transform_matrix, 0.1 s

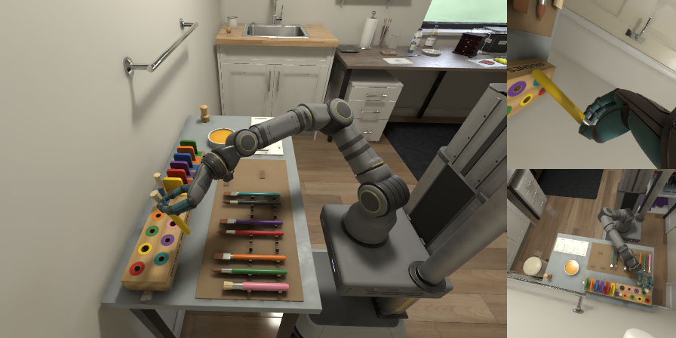R 615 136 187, 94 15 -31, -14 99 5, 10, tips 13 28 104, 20 51 105, 5 50 105. Base. Camera 424 461 577, 1 -75 -66, -100 -2 1
matrix: -0.310 -0.144 0.940 0.615 -0.001 0.988 0.152 0.136 -0.951 0.046 -0.306 0.187; gripper: 0.010; thumb: 0.013 0.028 0.104; index: 0.020 0.051 0.105; middle: 0.005 0.050 0.105
base: 0.000 0.000 0.000

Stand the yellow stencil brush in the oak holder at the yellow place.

matrix: -0.124 -0.145 0.982 0.648 -0.005 0.989 0.146 0.154 -0.992 0.013 -0.123 0.193; gripper: 0.000; thumb: 0.014 0.040 0.100; index: 0.019 0.046 0.103; middle: 0.005 0.044 0.103
